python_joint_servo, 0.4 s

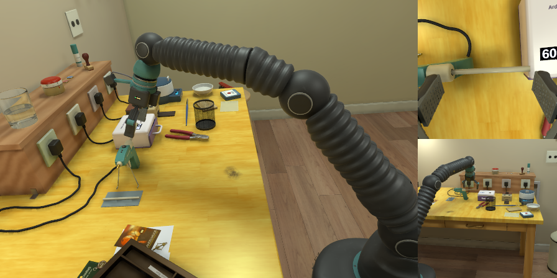R joints -15 34 49 11 78 -19, 740 232 105, 26 26 -93, 56 -82 -7, 96. Torso joints 155. Camera 95 628 489, 58 -63 -52, -77 -64 -8
arm.servo_j([-0.269, 0.595, 0.853, 0.190, 1.363, -0.326])
arm.gripper.move(0.096)
torso.move(0.155)

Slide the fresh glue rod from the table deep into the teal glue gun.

arm.servo_j([-0.294, 0.710, 0.647, 0.115, 1.539, -0.356])
